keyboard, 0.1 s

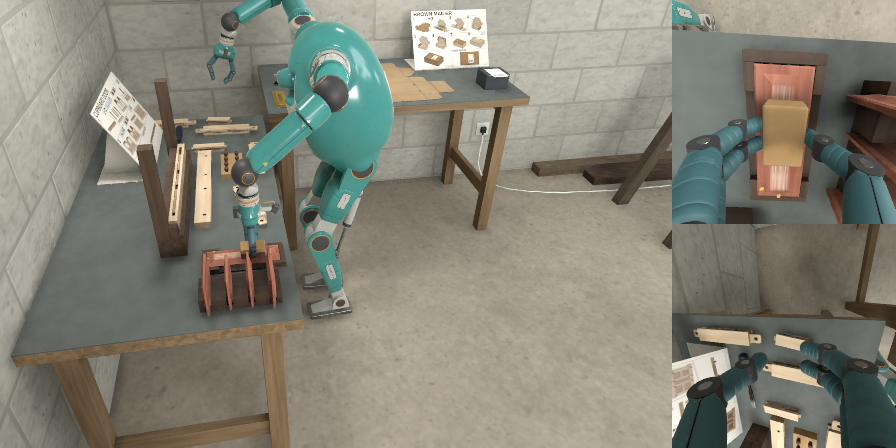R -484 757 2170, -27 96 -6, 93 28 22, 35, tips 0 -27 146, 12 25 147, -12 25 147. L -225 893 1175, 0 100 0, 19 0 -98, 39, tips 0 28 145, 12 -28 146, -12 -28 146. Base. Camera 1703, 1 57 82, 100 -1 0

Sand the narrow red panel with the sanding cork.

R> x1 L> a20 s4 x15
